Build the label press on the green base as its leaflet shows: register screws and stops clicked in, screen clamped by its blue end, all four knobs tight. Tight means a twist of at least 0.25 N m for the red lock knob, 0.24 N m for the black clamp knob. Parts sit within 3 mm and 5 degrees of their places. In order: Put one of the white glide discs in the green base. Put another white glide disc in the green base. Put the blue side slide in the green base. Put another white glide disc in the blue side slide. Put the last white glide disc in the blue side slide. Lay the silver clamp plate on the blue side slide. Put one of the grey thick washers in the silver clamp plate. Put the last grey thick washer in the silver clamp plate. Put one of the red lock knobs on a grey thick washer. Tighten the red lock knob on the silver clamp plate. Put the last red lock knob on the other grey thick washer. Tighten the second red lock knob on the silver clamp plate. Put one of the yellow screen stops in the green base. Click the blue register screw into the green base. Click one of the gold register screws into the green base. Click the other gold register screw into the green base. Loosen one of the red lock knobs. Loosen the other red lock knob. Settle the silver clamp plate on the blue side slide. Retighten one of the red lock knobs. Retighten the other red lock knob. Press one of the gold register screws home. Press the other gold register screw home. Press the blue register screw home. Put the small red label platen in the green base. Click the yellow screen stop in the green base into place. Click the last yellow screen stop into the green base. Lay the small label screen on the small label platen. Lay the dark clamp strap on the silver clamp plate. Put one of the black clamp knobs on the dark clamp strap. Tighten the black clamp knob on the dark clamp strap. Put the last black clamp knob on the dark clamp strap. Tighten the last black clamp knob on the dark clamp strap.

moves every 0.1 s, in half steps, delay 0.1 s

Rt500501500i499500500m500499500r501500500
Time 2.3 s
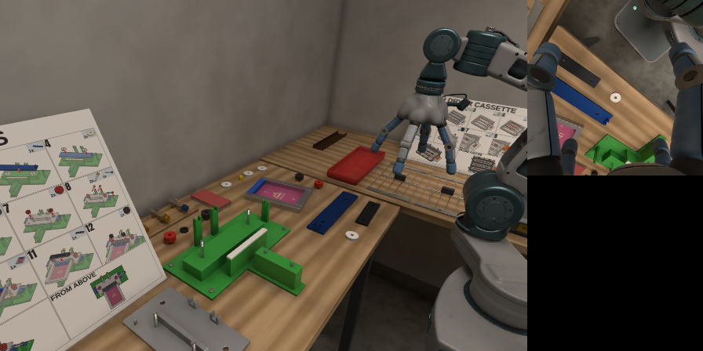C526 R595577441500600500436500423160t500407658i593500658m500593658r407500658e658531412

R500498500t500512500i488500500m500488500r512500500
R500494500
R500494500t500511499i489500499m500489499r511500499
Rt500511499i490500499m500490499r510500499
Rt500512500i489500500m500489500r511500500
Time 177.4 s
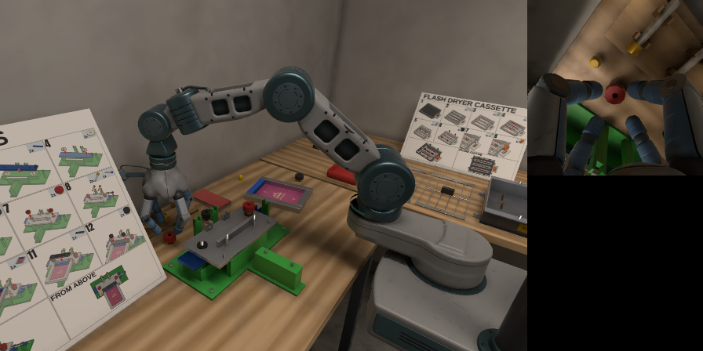C526 R445622425500600500563500577048t500466657i534500657m500533657r466500657e513536416

R499532502
R502528501
R502520501
R500516500
R500510500
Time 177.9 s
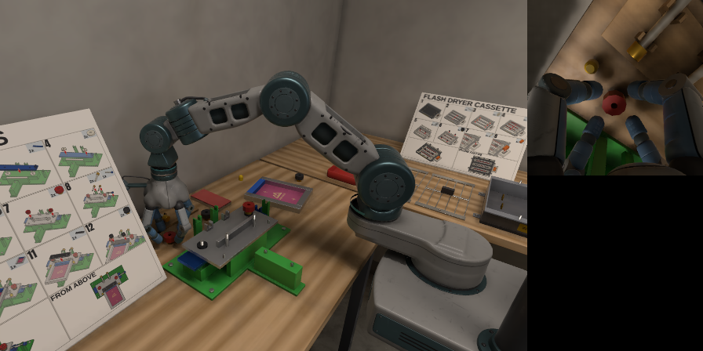C526 R445629426500600500563500577048t500466657i534500657m500533657r466500657e512538417

R500506500
hold
hold
R500500500t500504500i496500500m500495500r505500500
hold
Ri496500500m500495500
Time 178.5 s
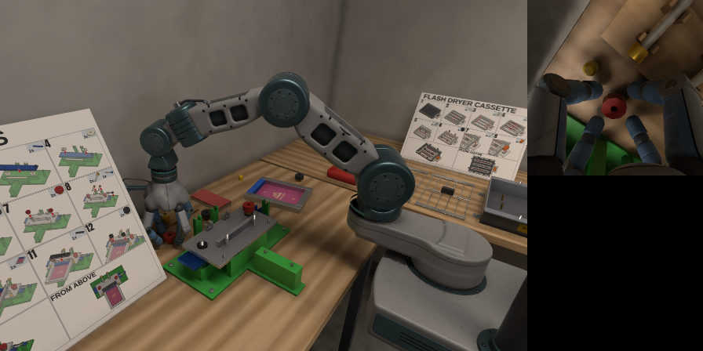C526 R445631426500600500563500577046t500467657i533500657m500532657r467500657e511539417

Rt500504500i496500500m500495500r505500500
Ri496500500m500495500
Rt500504500i496500500m500495500r505500500
Rt500504500i496500500m500495500r505500500
Rt500504500i496500500m500495500r505500500
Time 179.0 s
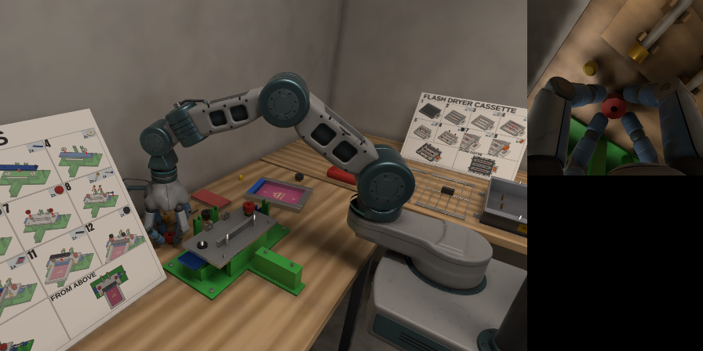C526 R445631426500600500563500577032t500473657i527500657m500525658r474500657e511539417

Rt500504500i496500500m500495500r505500500
Rt500499500i496500500m500500499r499500500
Rt500501500i499500500m500497499r502500499
Rt500505498i493500497m500490496r509500496
Rt500509496i488500494m500485493r515500493
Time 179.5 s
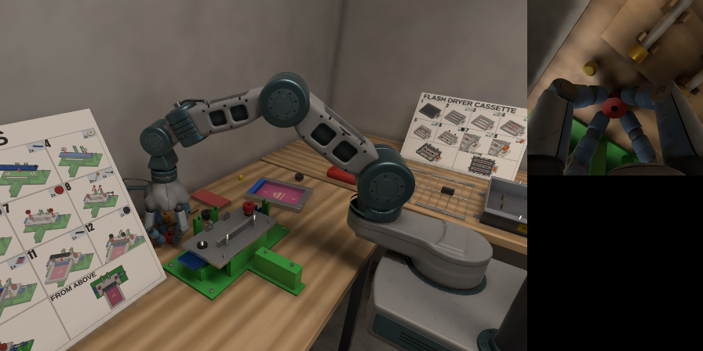C526 R445631426500600500563500577027t500476657i523500658m500522658r477500658e511539417

Rr514500494
Rm500487494
hold
hold
R501480503
R500458507
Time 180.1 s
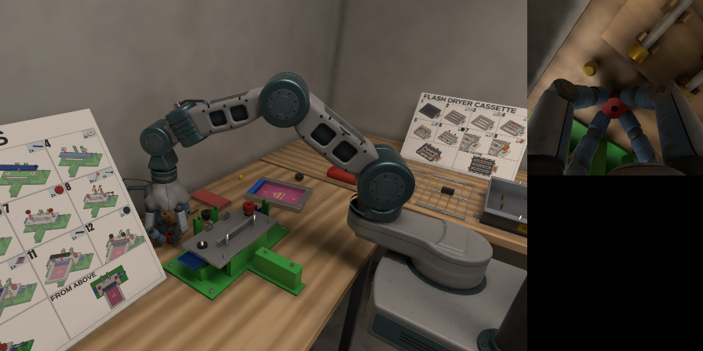C526 R445631426500600500563500577025t500477657i522500657m500520657r478500657e511539417

R500434522
R504422531
R523418508t500508497i488500495m500486494r514500494
R543424473500498500500t500509496i486500493m500484492r516500492
R555444445501484498500t500508497i488500495m500486494r514500494
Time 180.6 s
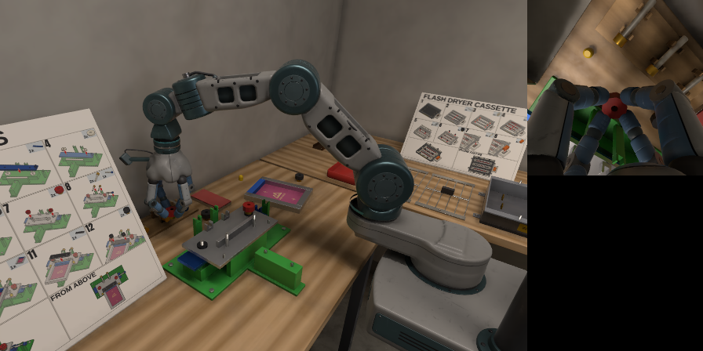C526 R448612429499600500563501577025t500477657i522500657m500520657r478500657e516533418

R553468437499466497500t500509496i486500493m500484492r515500493
R542484446499446497500t500510495i484500492m500482491r517500491
R530490460498432499500t500511495r518500491
R522494469498426499500e521494501
R520496473501424498500
